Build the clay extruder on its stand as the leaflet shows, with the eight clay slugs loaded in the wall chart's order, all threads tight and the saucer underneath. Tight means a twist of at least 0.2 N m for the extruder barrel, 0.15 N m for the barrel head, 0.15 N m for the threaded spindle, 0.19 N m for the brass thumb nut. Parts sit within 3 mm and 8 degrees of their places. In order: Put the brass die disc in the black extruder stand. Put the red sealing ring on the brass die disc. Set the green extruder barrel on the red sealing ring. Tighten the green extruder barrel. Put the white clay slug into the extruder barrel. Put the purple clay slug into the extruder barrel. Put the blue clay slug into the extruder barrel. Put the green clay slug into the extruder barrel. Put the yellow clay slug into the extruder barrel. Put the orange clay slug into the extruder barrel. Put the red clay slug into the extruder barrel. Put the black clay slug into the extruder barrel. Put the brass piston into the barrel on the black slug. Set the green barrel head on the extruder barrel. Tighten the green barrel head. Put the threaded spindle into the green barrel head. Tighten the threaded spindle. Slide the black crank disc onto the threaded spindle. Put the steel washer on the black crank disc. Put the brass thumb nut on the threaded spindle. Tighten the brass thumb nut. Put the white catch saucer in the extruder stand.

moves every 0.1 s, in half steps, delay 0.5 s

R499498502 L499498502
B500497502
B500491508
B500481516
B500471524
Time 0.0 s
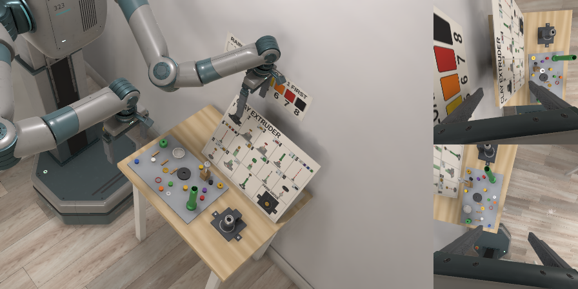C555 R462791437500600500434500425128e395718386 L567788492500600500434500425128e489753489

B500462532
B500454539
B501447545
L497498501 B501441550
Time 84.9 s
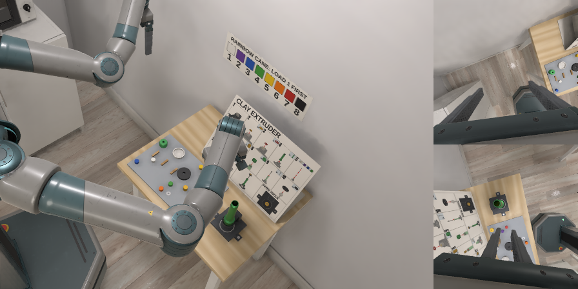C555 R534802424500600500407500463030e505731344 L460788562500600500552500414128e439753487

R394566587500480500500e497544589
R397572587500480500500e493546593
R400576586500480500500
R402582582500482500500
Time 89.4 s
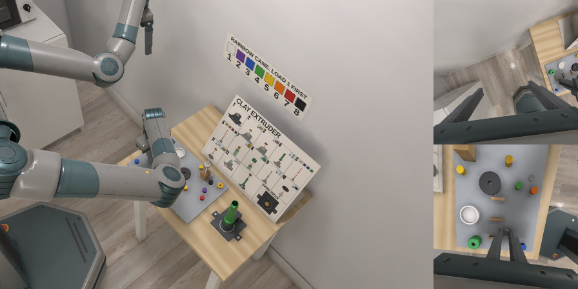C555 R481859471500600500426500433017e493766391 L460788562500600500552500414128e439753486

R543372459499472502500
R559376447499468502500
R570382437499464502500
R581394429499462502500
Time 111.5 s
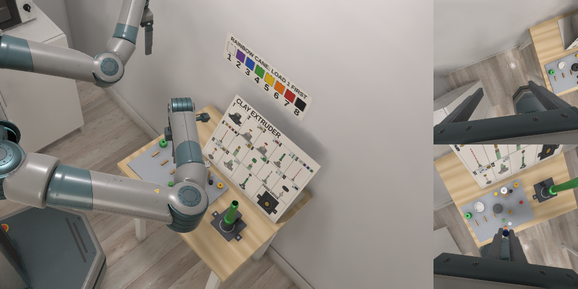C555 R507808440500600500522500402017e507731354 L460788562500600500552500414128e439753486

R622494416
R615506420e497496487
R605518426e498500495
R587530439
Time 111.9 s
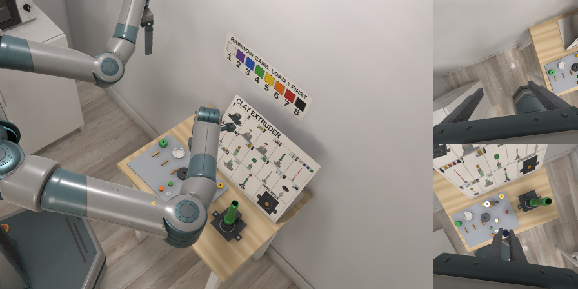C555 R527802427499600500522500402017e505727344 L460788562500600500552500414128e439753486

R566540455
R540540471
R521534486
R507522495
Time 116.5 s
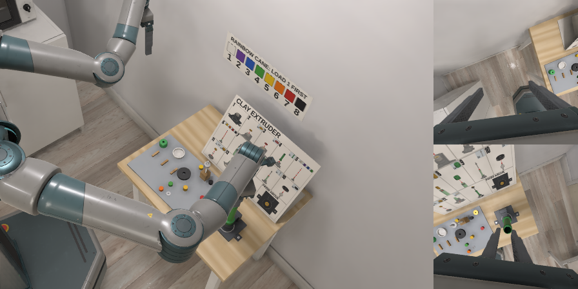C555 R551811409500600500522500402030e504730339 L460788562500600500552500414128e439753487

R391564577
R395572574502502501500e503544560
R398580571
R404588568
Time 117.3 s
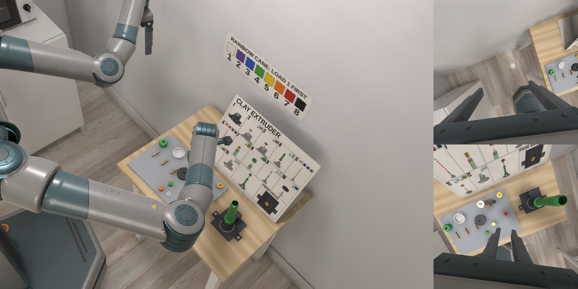C555 R518823432500600500522500402030e505739351 L460788562500600500552500414128e439753487

R468582522
R481562511
R490544506
R495524502
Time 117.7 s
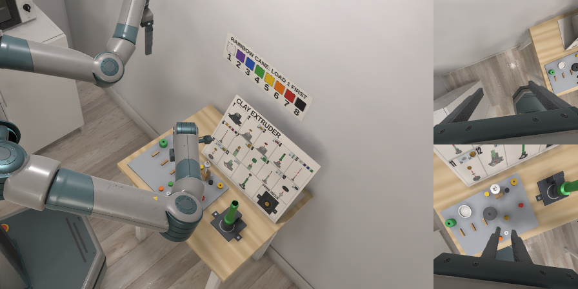C555 R506837441500600500521500402030e504747359 L460788562500600500552500414128e439753486

R496510503501500498500
hold
hold
hold
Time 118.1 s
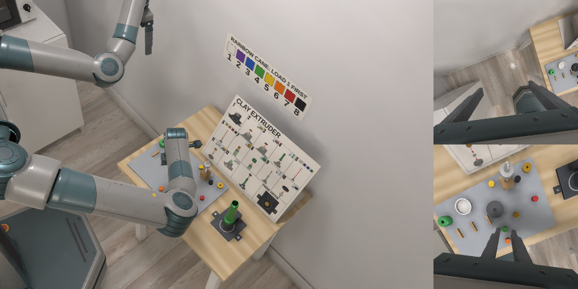C555 R500851445500600500521500402030e501755365 L460788562500600500552500414128e439753486

R498506499
R496516498
R496522500
R496522500
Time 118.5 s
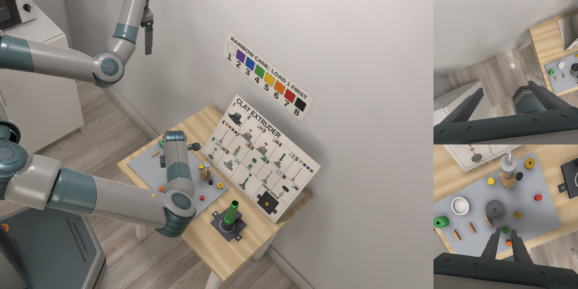C555 R500854445500600500521500402030e501757365 L460788562500600500552500414128e439753486

R497516501
R500510500
R500504500
hold
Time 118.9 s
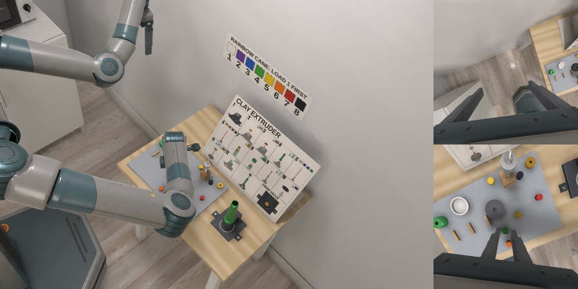C555 R500856445500600500521500402030e501758365 L460788562500600500552500414128e439753486

hold
R497498501500500500484
hold
hold
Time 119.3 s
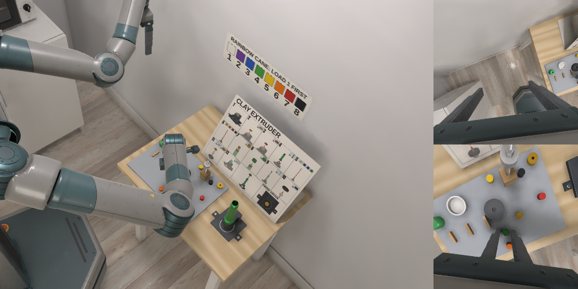C555 R499859445500600500521500402030e500759366 L460788562500600500552500414128e439753486

hold
hold
hold
R498478499
R499456497
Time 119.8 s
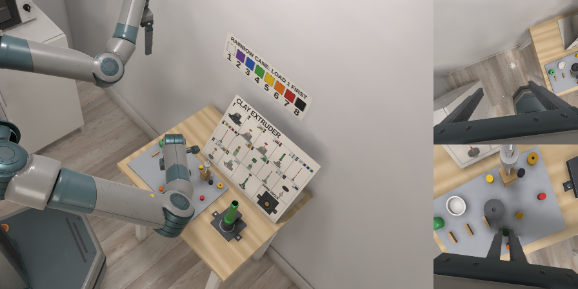C555 R499859445500600500521500402017e500760366 L460788562500600500552500414128e439753486

R505424494
R512402490
R525386481
R539378473
R553380462
R564384454
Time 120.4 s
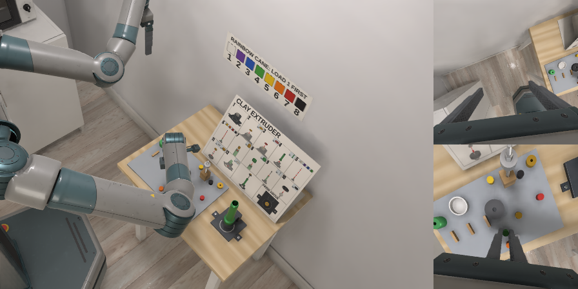C555 R500855445500600500521500402017e500758365 L460788562500600500552500414128e439753486

R574394448
R581400443
R590410438498498499500
R595418434
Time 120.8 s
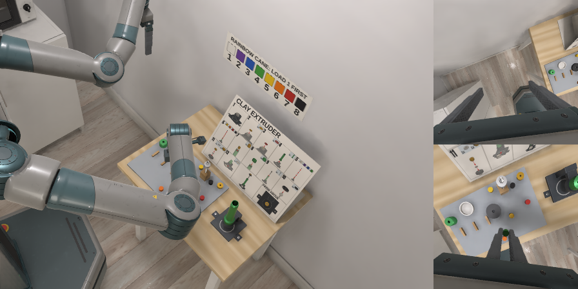C555 R505835441500600501521501402017e504747358 L460788562500600500552500414128e439753486

R600428432
R604436430e498460465
R605446426500500500500e498464470
R608454425
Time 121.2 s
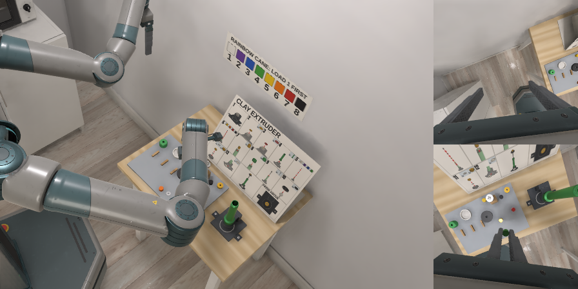C555 R518820433500600500521500402017e505737350 L460788562500600500552500414128e439753486

R605468426
R600482432
R585500440
R568514452
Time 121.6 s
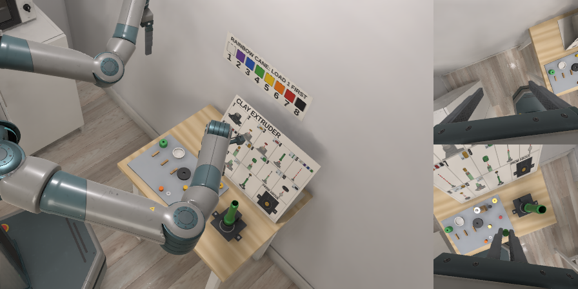C555 R535809422500600500522500403017e505730343 L460788562500600500552500414128e439753486

R543522468
R524524483
R508516493
R501508498
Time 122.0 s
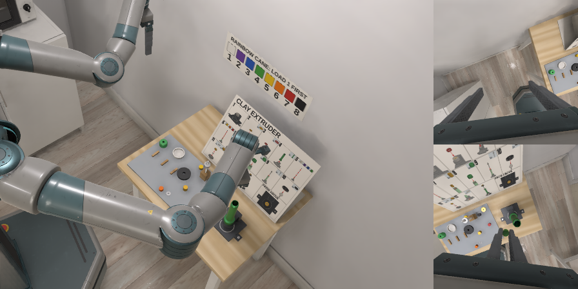C555 R550806412499600500522501403017e504728340 L460788562500600500552500414128e439753486

hold
hold
hold
R496498500
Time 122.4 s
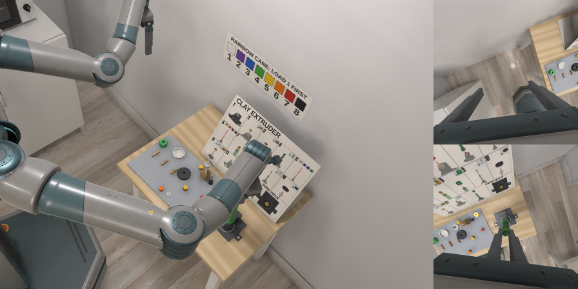C555 R557809407500600500522500403017e504729340 L460788562500600500552500414128e439753487

R491498500
R487500498
R486502497
R486504497500498500500
R487504498
R489506499
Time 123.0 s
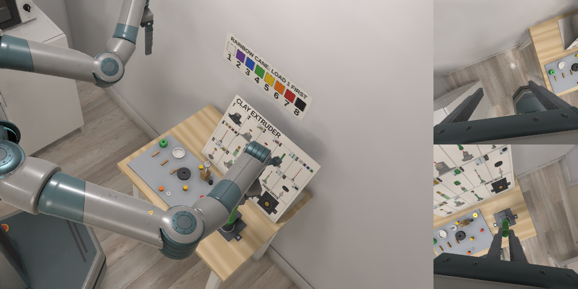C555 R557810407500600500522500402017e504730340 L460788562500600500552500414128e439753487

R491506500
R493508501
R493508501
R495510502
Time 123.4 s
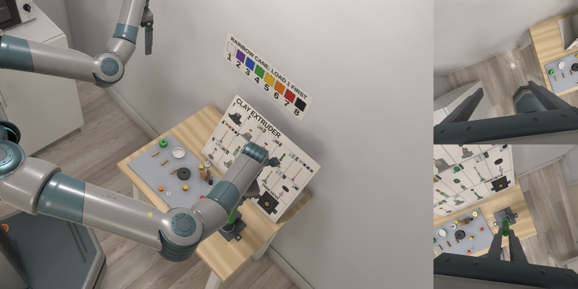C555 R556811406500600500523500403017e504730339 L460788562500600500552500414128e439753487

R496512500
R497510501
hold
hold
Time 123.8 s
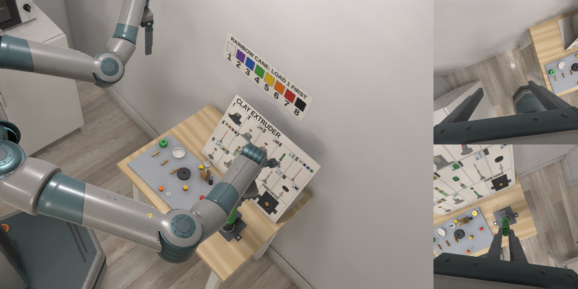C555 R555813406500600500523500403017e504731339 L460788562500600500552500414128e439753487

hold
hold
R496496500500500500510
R497496501500500500509
